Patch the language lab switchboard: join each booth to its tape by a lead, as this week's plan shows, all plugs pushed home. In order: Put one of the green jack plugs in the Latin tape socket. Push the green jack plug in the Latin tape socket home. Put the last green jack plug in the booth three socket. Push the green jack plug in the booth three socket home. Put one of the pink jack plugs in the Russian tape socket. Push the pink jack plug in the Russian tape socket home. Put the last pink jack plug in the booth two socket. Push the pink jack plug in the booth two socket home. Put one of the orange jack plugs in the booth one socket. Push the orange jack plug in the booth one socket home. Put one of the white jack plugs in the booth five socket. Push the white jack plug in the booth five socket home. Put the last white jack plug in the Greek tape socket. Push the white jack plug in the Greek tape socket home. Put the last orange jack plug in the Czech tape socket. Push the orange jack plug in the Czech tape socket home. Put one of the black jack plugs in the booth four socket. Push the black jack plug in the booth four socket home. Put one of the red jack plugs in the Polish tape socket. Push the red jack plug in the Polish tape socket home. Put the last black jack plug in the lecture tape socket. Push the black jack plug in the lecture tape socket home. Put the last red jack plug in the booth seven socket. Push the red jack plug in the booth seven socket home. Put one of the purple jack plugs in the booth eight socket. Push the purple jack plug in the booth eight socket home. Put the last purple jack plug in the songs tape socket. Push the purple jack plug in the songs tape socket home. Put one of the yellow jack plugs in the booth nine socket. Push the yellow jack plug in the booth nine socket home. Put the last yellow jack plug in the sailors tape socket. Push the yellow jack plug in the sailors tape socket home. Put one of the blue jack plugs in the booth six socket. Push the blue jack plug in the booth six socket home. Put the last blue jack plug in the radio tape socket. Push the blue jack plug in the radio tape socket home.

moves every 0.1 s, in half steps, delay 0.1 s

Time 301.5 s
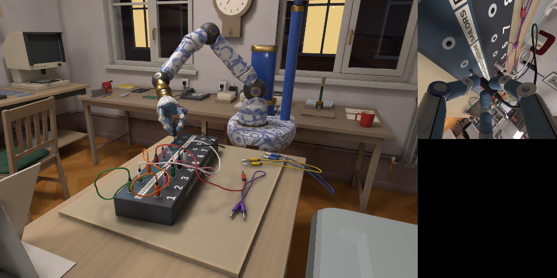C521 R472585491529559425521419445015t500479646i512504645m487504646e503502584

R501504502
R501510502499500498500
R499512503
R498512501497500499500
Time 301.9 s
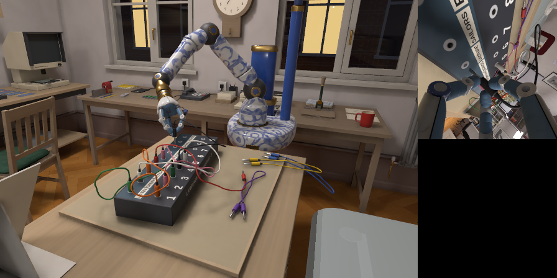C521 R472587491530558424520419445015t500479646i512504645m487504646e502503584

R500510500
R500508500
R500508500
R500506500
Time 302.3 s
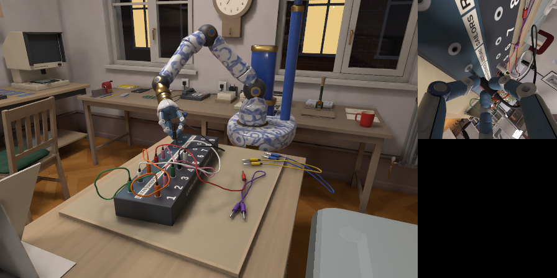C521 R472589491530557424520418446015t500479646i512504645m487504646e501505584

R500506500
R501506502
hold
R500500500
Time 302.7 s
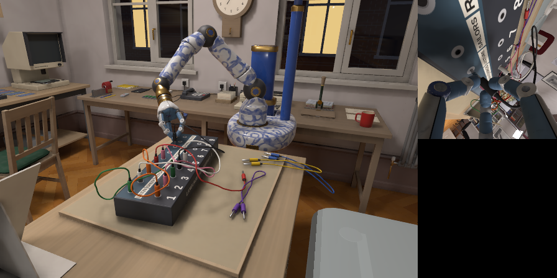C521 R472590492530557424520418446015t500479646i512504645m487504646e500505584

hold
hold
R500504500
R500508500502500499500
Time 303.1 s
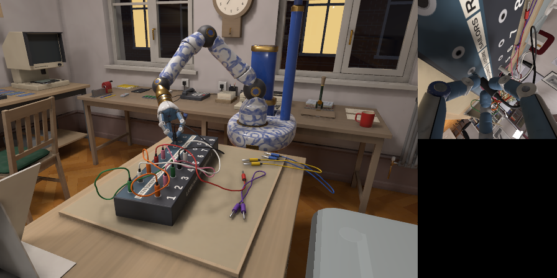C521 R472590492529558424520418446015t500479646i512504645m487504646e500505584

R500510500
R500512500503500501500
R500514500504500502500
R500514500
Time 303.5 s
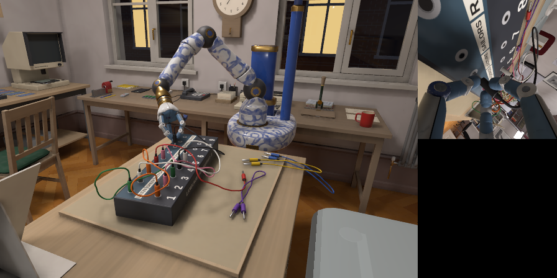C521 R472592492530558424520419445016t500479646i511505645m487505646e500506584

R500510500
hold
hold
hold
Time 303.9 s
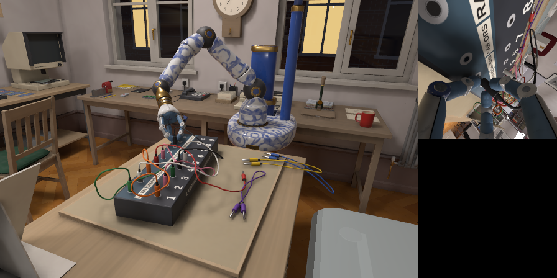C521 R472594492529559425521419445016t500479646i511506645m487506646e499506584

hold
hold
hold
hold
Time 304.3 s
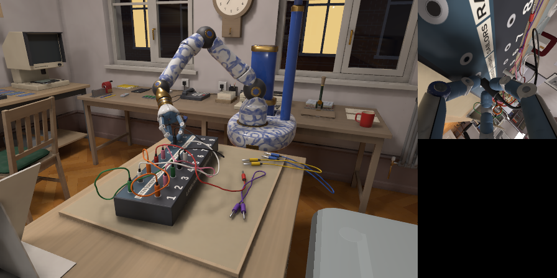C521 R472594492529559425521419445016t500479646i511506645m487506646e499506584

hold
Rt500494500i509505499m490506500
Rm491505498
Ri509505498m491505498
Rt500495501i508505500m495503500
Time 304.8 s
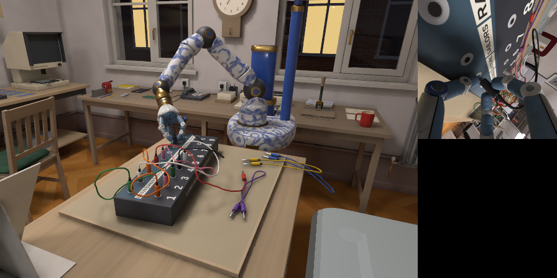C521 R472594492529559425521420444028t500476646i517509644m480510645e499506583

Rt500494502i503502501m500500502
Rt500492502m502499502
Rt500491502i499499501m503498501
Rt500489502
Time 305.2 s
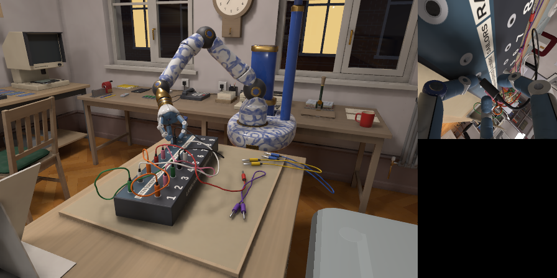C521 R472594492529559425521420444033t500476646i522512645m478511646e499506583

Rt500489503
Rt500488503
hold
Rt500488503
hold
R500502500t500489504
R500492500507500503500
R500480500513500506500t500490503
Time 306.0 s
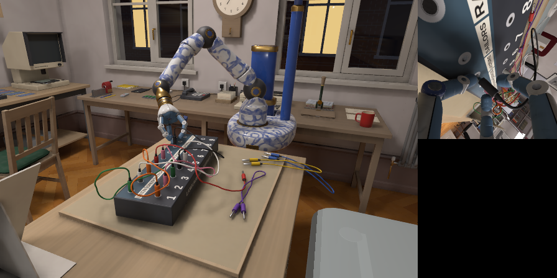C521 R472593491529559425521420444032t500473647i521511645m480510646e499506583

R501474497513500506500t500494501
R501472497512500507500t500503498
R501482497508500504500t500507498i499500501m500501500
Rt500507498
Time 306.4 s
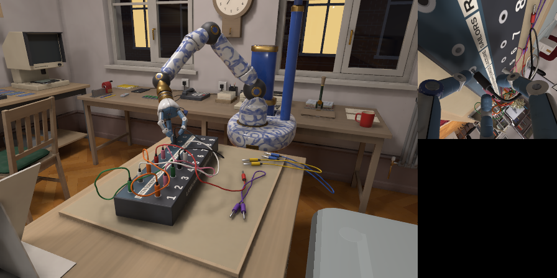C521 R472588491526568431525426437036t500467648i521511645m480510646e506500579

Ri499500501
Rt500503499i499500501m500501500
Ri491495501m509496501
Ri490495501m510495500
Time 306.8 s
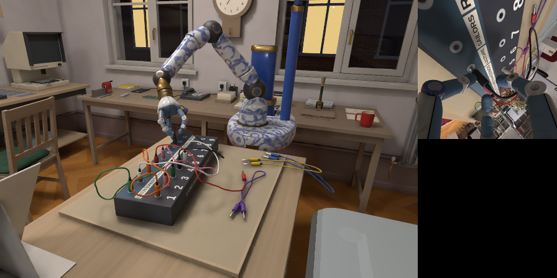C521 R472588491526568432525427436030t500473647i519511647m482510647e506500579

Ri489494499m511494499
Ri489494497m510494497
Ri492495497
Ri491494496m509495496
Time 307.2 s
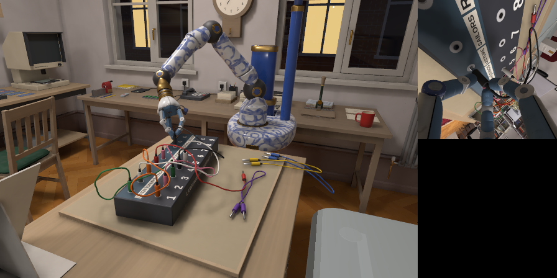C521 R472588491526568432525427436015t500474646i509505646m491504646e506500579

Ri486493493m513494493
R500500500i484492491m517493491
Ri482493490m518495490
Ri480494488m520496489
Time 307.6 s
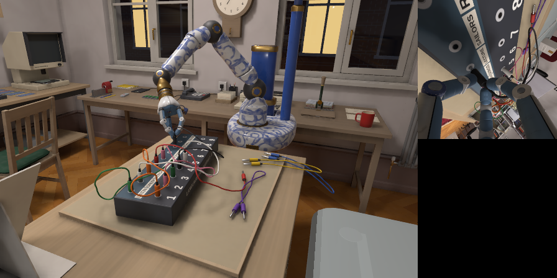C521 R472588491526568432525427437013t500474646i508502646m492502646e506500579

Ri479496487m522498487
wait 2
R499508503
R500514500
R500518500
R501522497i494497497m505498498
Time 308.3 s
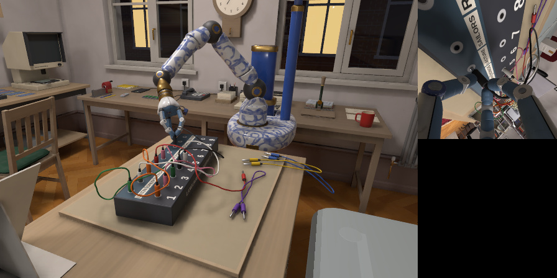C521 R472589491526568431525427437014t500474646i509505646m493505646e505501579

R501524497i490494495m507495496
R501526497i485490492m510491494
R501526497m514487491
R502522499m514487491
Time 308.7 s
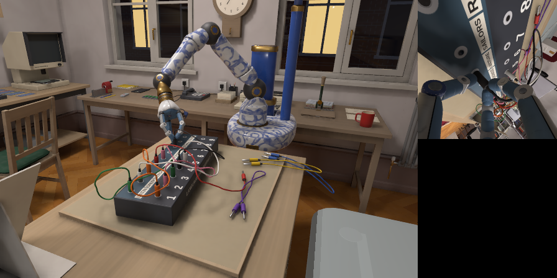C521 R472592491526568431525426437014t500474646i508505646m491504646e504502579

Rm515488490
hold
hold
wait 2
R500504500t500504500i513507500m488508500
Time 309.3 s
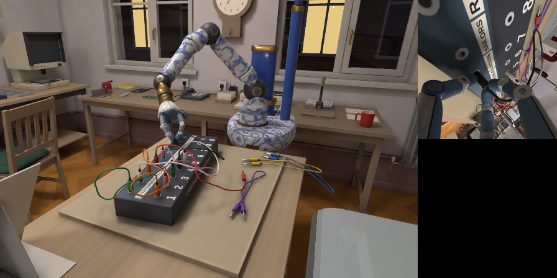C521 R472592491526568431525426437015t500474646i508505646m491505646e503502579

R498492504i516508500m486509500
R499490503i517509499m484510500
R499490503i507503500m493504500
R497492507i499500500m500500501
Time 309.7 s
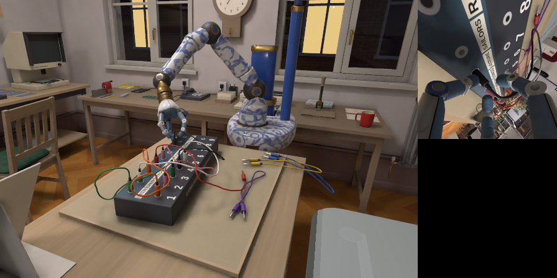C521 R472591492526568432525427436034t500478646i523513646m477513646e505501580

R494488513i496498501m503498501
R492476527
R486464536m502499500
R483460540
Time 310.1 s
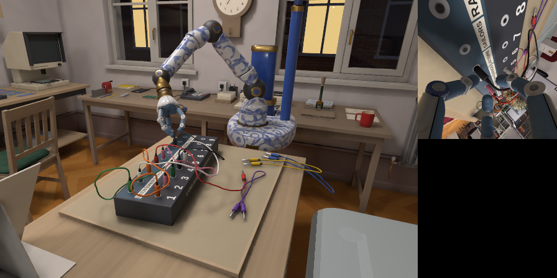C521 R470587496526568432525427436030t500477647i520511647m480512647e506500581

R487462538
R491476523
hold
hold
